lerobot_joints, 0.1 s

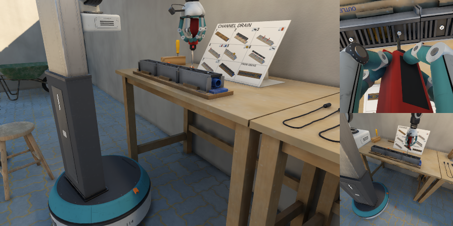R joints 64 29 106 3 43 -84, 298 -472 1072, 5 -1 -100, 95 30 5, 39, tips 0 -21 144, 25 -6 144, 18 27 147, -19 23 145, -14 -15 141. Torso joints 823. Base. Camera -493 -1157 1100, 65 68 -34, 72 -69 -1
{"j1.pos": 63.9, "j2.pos": 28.6, "j3.pos": 106.3, "j4.pos": 3.4, "j5.pos": 43.1, "j6.pos": -83.7, "grip.pos": 25, "thumb_x.pos": 0.0, "thumb_y.pos": -21.2, "thumb_z.pos": 143.9, "index_x.pos": 25.2, "index_y.pos": -6.0, "index_z.pos": 144.0, "middle_x.pos": 17.6, "middle_y.pos": 27.4, "middle_z.pos": 146.8, "ring_x.pos": -18.5, "ring_y.pos": 22.5, "ring_z.pos": 145.1, "little_x.pos": -14.2, "little_y.pos": -14.8, "little_z.pos": 141.3, "t1.pos": 822.9, "forward.pos": 0.0, "left.pos": 0.0, "turn_left.pos": 0.0}

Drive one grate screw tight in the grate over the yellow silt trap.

{"j1.pos": 63.7, "j2.pos": 28.8, "j3.pos": 106.6, "j4.pos": 3.0, "j5.pos": 42.6, "j6.pos": -83.8, "grip.pos": 15, "thumb_x.pos": 0.0, "thumb_y.pos": -5.7, "thumb_z.pos": 134.6, "index_x.pos": -1.4, "index_y.pos": 1.0, "index_z.pos": 128.5, "middle_x.pos": -3.1, "middle_y.pos": -3.3, "middle_z.pos": 127.0, "ring_x.pos": -0.3, "ring_y.pos": 0.2, "ring_z.pos": 129.0, "little_x.pos": -0.1, "little_y.pos": 1.4, "little_z.pos": 130.3, "t1.pos": 822.4, "forward.pos": 0.0, "left.pos": 0.1, "turn_left.pos": 0.0}
